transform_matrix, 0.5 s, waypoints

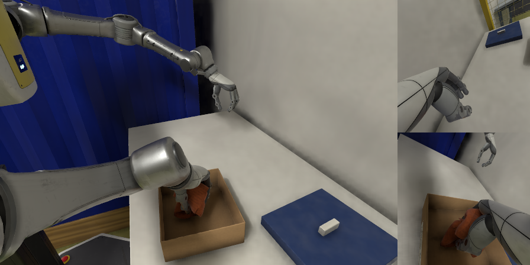R 416 -382 52, 0 0 -100, 85 52 0, 30, tips 15 27 134, 25 73 135, 6 74 136, -11 69 132. L 751 -93 160, 0 0 -100, -59 81 0, 26, tips 15 -30 134, 25 -72 135, 7 -72 135, -11 -72 131. Base. Camera 251 -740 456, 44 78 -45, 85 -52 -6
right matrix: -0.519 0.855 -0.004 0.416 0.855 0.519 0.004 -0.382 0.006 -0.002 -1.000 0.052; gripper: 0.030; thumb: 0.015 0.027 0.134; index: 0.025 0.073 0.135; middle: 0.006 0.074 0.136; ring: -0.011 0.069 0.132
left matrix: -0.806 -0.592 -0.004 0.751 -0.592 0.806 0.000 -0.093 0.003 0.002 -1.000 0.160; gripper: 0.026; thumb: 0.015 -0.030 0.134; index: 0.025 -0.072 0.135; middle: 0.007 -0.072 0.135; ring: -0.011 -0.072 0.131
base: 0.000 0.000 0.000

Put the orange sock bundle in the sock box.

right matrix: -0.519 0.855 -0.002 0.415 0.855 0.519 0.002 -0.382 0.002 -0.001 -1.000 0.023; gripper: 0.047; thumb: 0.014 0.018 0.134; index: 0.025 0.084 0.135; middle: 0.006 0.084 0.135; ring: -0.011 0.085 0.131
left matrix: -0.806 -0.592 -0.004 0.751 -0.592 0.806 0.000 -0.092 0.003 0.002 -1.000 0.160; middle: 0.007 -0.072 0.136; ring: -0.011 -0.071 0.132
